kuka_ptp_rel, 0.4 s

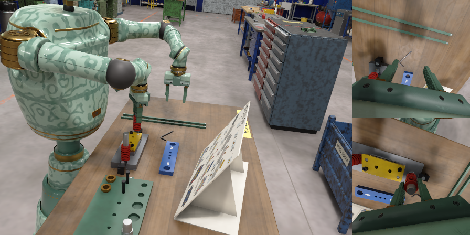R joints 88 -8 -104 100 111 -94 94, 276 102 113, -1 -1 -100, -70 72 0, 32. L joints 94 62 -100 122 114 -97 14, 382 269 164, 1 -1 -100, 97 25 0, 66. Torso joints 422. Base. Camera 786 -957 663, -28 87 -42, 94 34 9

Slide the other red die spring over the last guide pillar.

R: PTP_REL {A1 -4.63, A2 -0.07, A3 -2.02, A4 -2.49, A5 -4.82, A6 1.16, A7 -1.57}
R: GRIP(22.3)
L: PTP_REL {A1 0.06, A2 -0.02, A3 0.02, A4 -0.02, A5 0.08, A6 -0.06, A7 0.01}
